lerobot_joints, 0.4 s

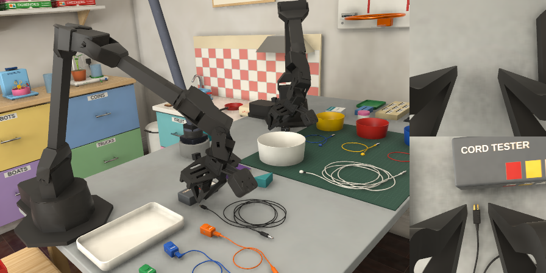R joints 40 17 111 15 71 34, 276 -226 26, -38 0 -93, 2 100 -1, 20. L joints 48 -3 143 26 66 33, 104 296 28, -55 1 -84, -1 100 2, 40. Camera 841 -723 436, -70 64 -33, 69 72 -8
{"right_j1.pos": 39.8, "right_j2.pos": 16.8, "right_j3.pos": 110.8, "right_j4.pos": 14.8, "right_j5.pos": 70.5, "right_j6.pos": 33.7, "right_grip.pos": 31, "left_j1.pos": 48.4, "left_j2.pos": -2.7, "left_j3.pos": 143.4, "left_j4.pos": 26.3, "left_j5.pos": 65.8, "left_j6.pos": 32.9, "left_grip.pos": 60}

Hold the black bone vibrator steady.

{"right_j1.pos": 39.8, "right_j2.pos": 16.8, "right_j3.pos": 110.8, "right_j4.pos": 14.8, "right_j5.pos": 70.5, "right_j6.pos": 33.7, "right_grip.pos": 31, "left_j1.pos": 38.5, "left_j2.pos": -10.9, "left_j3.pos": 143.6, "left_j4.pos": 23.5, "left_j5.pos": 73.9, "left_j6.pos": 31.5, "left_grip.pos": 60}
